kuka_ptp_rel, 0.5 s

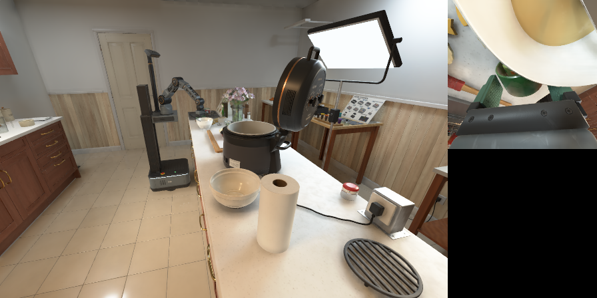R joints 47 44 85 0 51 -1, 418 -385 50, 0 0 -100, -72 -69 0, 82. Torso joints 568. Base. Camera 204 -2320 545, 21 89 -40, 97 -24 -1

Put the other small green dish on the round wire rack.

PTP_REL {A1 -0.05, A2 0.75, A3 -0.05, A4 0.00, A5 -0.70, A6 0.05}
